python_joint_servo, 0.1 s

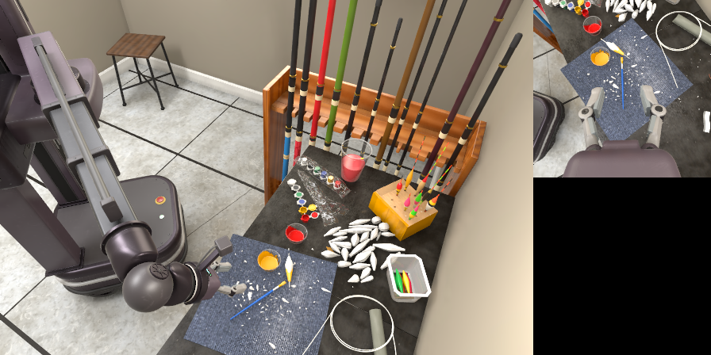R joints 72 177 178 46 -92 88, 443 -744 202, 68 25 -69, 35 -94 0, 44. Torso joints 537. Camera 428 -1068 841, 17 65 -74, 97 -26 -1
arm.servo_j([1.252, 0.177, 0.178, 0.805, -1.599, 1.540])
arm.gripper.move(0.044)
torso.move(0.537)

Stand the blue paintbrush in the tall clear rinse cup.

arm.servo_j([1.255, 0.177, 0.178, 0.822, -1.602, 1.539])
torso.move(0.509)
